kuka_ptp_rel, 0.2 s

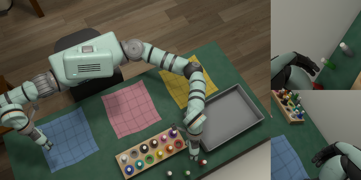R joints 3 91 69 138 141 -111 74, 386 -307 172, 0 0 -100, 97 26 0, 36, tips 13 15 104, 18 64 105, 3 64 105. L joints 99 66 -46 86 102 -96 57, 694 229 133, -1 0 -100, -97 23 1, 43, tips 13 -12 105, 18 -67 105, 3 -67 105. Torso joints 67. Base. Camera 682 -45 1152, -32 17 -93, 45 89 1

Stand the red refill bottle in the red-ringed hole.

R: GRIP(36.7)
L: PTP_REL {A1 0.68, A2 -2.43, A3 0.27, A4 -7.79, A5 -1.89, A6 1.31, A7 -4.57}
L: GRIP(42.9)
